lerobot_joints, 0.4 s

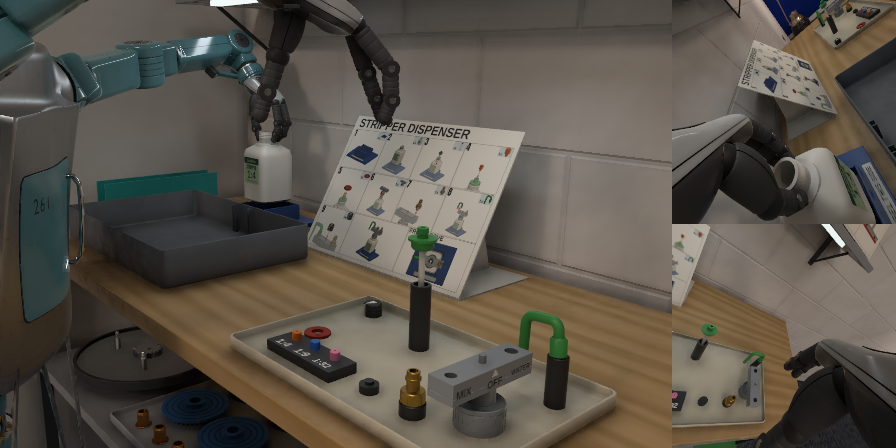R joints 123 61 -75 112 84 -94 50, 502 -281 334, 0 0 -100, 100 0 0, 96, tips 15 -12 123, 21 106 124, 4 106 125. L joints 132 74 -121 32 131 -89 -78, 447 659 209, 0 0 -100, -80 60 0, 31, tips 16 -22 124, 24 -69 125, 6 -68 125. Torso joints 229. Base. Camera 452 -943 381, 9 97 -23, 100 -9 1
{"right_j1.pos": 122.9, "right_j2.pos": 60.9, "right_j3.pos": -75.3, "right_j4.pos": 112.1, "right_j5.pos": 83.6, "right_j6.pos": -93.9, "right_j7.pos": 50.1, "right_grip.pos": 100, "right_thumb_x.pos": 15.1, "right_thumb_y.pos": -11.9, "right_thumb_z.pos": 123.1, "right_index_x.pos": 21.2, "right_index_y.pos": 105.6, "right_index_z.pos": 124.3, "right_middle_x.pos": 4.1, "right_middle_y.pos": 106.2, "right_middle_z.pos": 125.3, "left_j1.pos": 132.3, "left_j2.pos": 73.7, "left_j3.pos": -120.7, "left_j4.pos": 32.4, "left_j5.pos": 131.4, "left_j6.pos": -89.3, "left_j7.pos": -78.3, "left_grip.pos": 33, "left_thumb_x.pos": 15.6, "left_thumb_y.pos": -21.9, "left_thumb_z.pos": 124.3, "left_index_x.pos": 23.8, "left_index_y.pos": -68.6, "left_index_z.pos": 125.3, "left_middle_x.pos": 5.8, "left_middle_y.pos": -67.6, "left_middle_z.pos": 125.3, "t1.pos": 228.8, "forward.pos": 0.0, "left.pos": 0.0, "turn_left.pos": 0.0}

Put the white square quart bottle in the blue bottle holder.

{"right_j1.pos": 122.9, "right_j2.pos": 60.9, "right_j3.pos": -75.3, "right_j4.pos": 112.1, "right_j5.pos": 83.6, "right_j6.pos": -93.9, "right_j7.pos": 50.1, "right_grip.pos": 100, "right_thumb_x.pos": 15.0, "right_thumb_y.pos": -11.9, "right_thumb_z.pos": 123.1, "right_index_x.pos": 21.2, "right_index_y.pos": 105.6, "right_index_z.pos": 124.3, "right_middle_x.pos": 4.0, "right_middle_y.pos": 106.1, "right_middle_z.pos": 125.3, "left_j1.pos": 129.4, "left_j2.pos": 76.7, "left_j3.pos": -119.8, "left_j4.pos": 37.1, "left_j5.pos": 132.2, "left_j6.pos": -85.5, "left_j7.pos": -78.9, "left_grip.pos": 17, "left_thumb_x.pos": 18.1, "left_thumb_y.pos": -45.7, "left_thumb_z.pos": 118.3, "left_index_x.pos": 22.0, "left_index_y.pos": -55.2, "left_index_z.pos": 121.5, "left_middle_x.pos": 5.7, "left_middle_y.pos": -57.4, "left_middle_z.pos": 121.8, "t1.pos": 228.8, "forward.pos": 0.1, "left.pos": -0.2, "turn_left.pos": 0.0}
